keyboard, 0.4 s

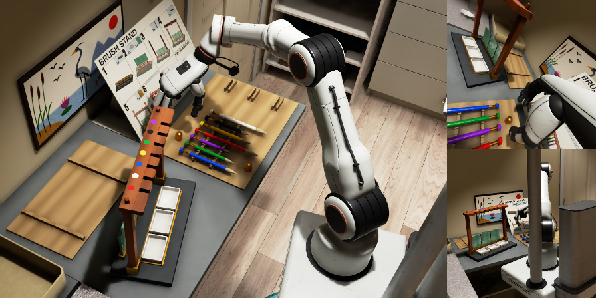R -53 1148 1214, 0 100 -2, -90 0 -43, 66, tips 21 23 176, 34 110 178, 9 110 178, -14 57 94, -30 55 85. Base. Camera 2159, 5 73 69, 100 -7 0

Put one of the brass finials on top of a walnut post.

> d1 f25 w4 x1
